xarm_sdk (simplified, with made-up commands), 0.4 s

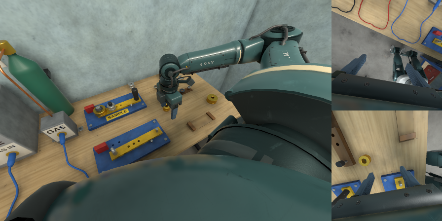R 351 -295 86, 0 0 -100, -99 17 0, 72. L 259 327 326, 0 0 -100, 0 -100 0, 110. Base. Head -41 50. Camera 87 -51 512, 49 -42 -77, -66 -76 0
right.set_servo_cartesian([351.4, -294.8, 86.1, 179.8, 0.1, -99.7])
right.set_gripper_position(555)
left.set_servo_cartesian([259.0, 326.6, 325.7, 179.9, -0.1, 0.1])
left.set_gripper_position(850)
base.move(0.0, 0.0, 0.0)
head.move(-41.0, 50.0)

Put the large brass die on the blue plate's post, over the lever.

right.set_servo_cartesian([332.6, -391.3, 79.4, 179.7, -0.2, -99.8])
left.set_servo_cartesian([259.0, 326.6, 325.7, 180.0, -0.1, 0.1])
base.move(-0.2, 0.0, 0.0)
